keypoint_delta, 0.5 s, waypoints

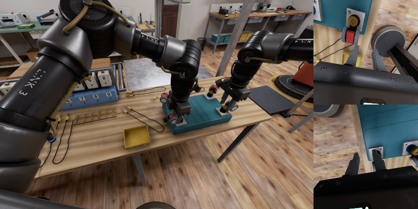R 343 430 432, 0 100 0, -30 0 95, 35. L 86 429 350, 0 100 0, 27 0 -96, 35. Base. Camera 601, 0 70 71, 100 0 0

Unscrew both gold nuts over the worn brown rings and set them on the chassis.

R499498497500501501500501501 L499499497500499501500499501 B557499475
